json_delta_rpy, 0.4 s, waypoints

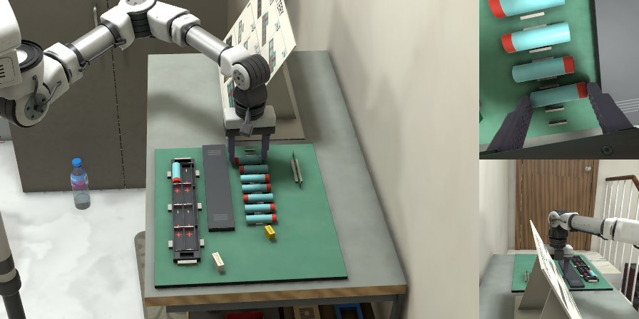R 693 -206 35, 0 0 -100, -95 32 0, 64. Camera 55 -1405 1115, 36 69 -63, 90 -44 2

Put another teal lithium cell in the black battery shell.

{"arm": {"position": {"x": -4.7, "y": 0.3, "z": 33.0}, "rotation": {"roll": 0.0, "pitch": 0.2, "yaw": 2.3}, "grip": 0.53}}
